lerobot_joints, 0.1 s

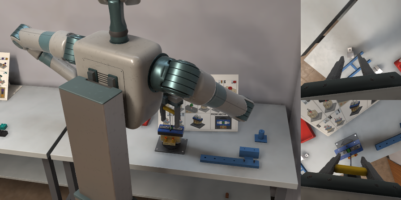R joints 51 15 -81 126 -124 109 112, 362 4 1013, 0 -1 -100, -18 -98 0, 79. L joints 64 85 -126 134 36 -52 -33, 230 437 914, 0 0 -100, 98 -21 0, 52. Torso joints 930. Base. Camera -837 -801 2019, 68 52 -52, 59 -81 -4
{"right_j1.pos": 50.7, "right_j2.pos": 15.0, "right_j3.pos": -81.3, "right_j4.pos": 125.9, "right_j5.pos": -123.8, "right_j6.pos": 109.1, "right_j7.pos": 112.3, "right_grip.pos": 62, "left_j1.pos": 63.8, "left_j2.pos": 84.8, "left_j3.pos": -125.8, "left_j4.pos": 133.8, "left_j5.pos": 36.4, "left_j6.pos": -52.4, "left_j7.pos": -32.7, "left_grip.pos": 41, "t1.pos": 929.9, "forward.pos": 0.0, "left.pos": 0.0, "turn_left.pos": 0.0}

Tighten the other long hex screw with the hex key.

{"right_j1.pos": 57.8, "right_j2.pos": 15.9, "right_j3.pos": -88.6, "right_j4.pos": 126.2, "right_j5.pos": -120.4, "right_j6.pos": 101.8, "right_j7.pos": 76.4, "right_grip.pos": 54, "left_j1.pos": 63.8, "left_j2.pos": 84.9, "left_j3.pos": -125.8, "left_j4.pos": 133.8, "left_j5.pos": 36.3, "left_j6.pos": -52.3, "left_j7.pos": -32.7, "left_grip.pos": 41, "t1.pos": 929.9, "forward.pos": 0.1, "left.pos": 0.1, "turn_left.pos": 0.0}
